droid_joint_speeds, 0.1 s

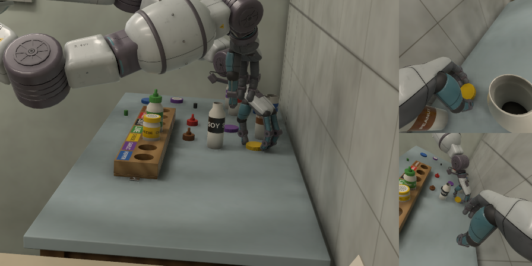R joints 96 19 -50 66 82 -82 -39, 878 -1 218, 0 0 -100, 23 97 0, 64, tips 22 16 154, 34 100 155, 9 100 155. L joints 113 44 -112 75 86 -29 13, 905 279 21, 2 -1 -100, -92 40 -2, 48, tips 22 -22 153, 34 -91 155, 9 -91 154. Torso joints 454. Base. Camera 1040 -1432 554, -17 94 -29, 98 20 7

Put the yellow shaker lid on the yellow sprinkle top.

[0.01, 0.01, 0.00, 0.02, 0.00, -0.01, 0.02, 0.46, 0.000, 0.000, 0.000, 0.000, 0.000, 0.000, 0.000, 0.000, 0.000, 0.20, 0.08, -0.01, 0.15, 0.04, -0.15, 0.03, 0.72, 0.000, 0.000, 0.000, 0.000, 0.000, 0.000, 0.000, 0.000, 0.000, -0.004, 0.000, 0.000, 0.00]
